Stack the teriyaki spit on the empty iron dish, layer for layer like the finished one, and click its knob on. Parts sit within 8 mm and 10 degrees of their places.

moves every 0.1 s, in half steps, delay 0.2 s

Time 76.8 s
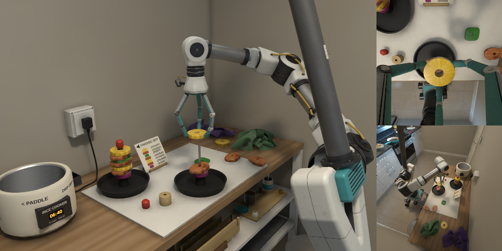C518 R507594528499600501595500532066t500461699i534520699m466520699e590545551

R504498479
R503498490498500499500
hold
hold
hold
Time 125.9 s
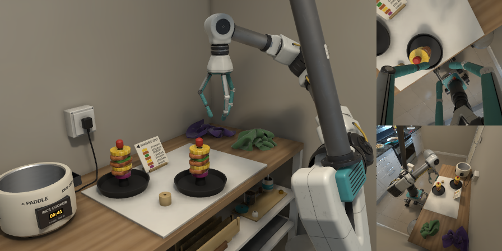C518 R527578525500600500596500472050t500468699i527516699m473516699e606538549

hold
hold
hold
hold
hold
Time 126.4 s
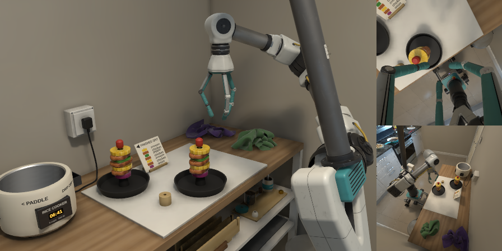C518 R527577525500600500596500472050t500468699i527516699m473516699e606538549

hold
hold
hold
hold
hold
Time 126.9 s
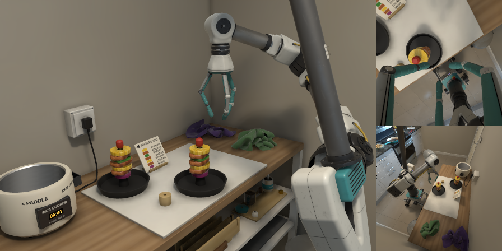C518 R527577525500600500596500472050t500468699i527516699m473516699e606538549

done
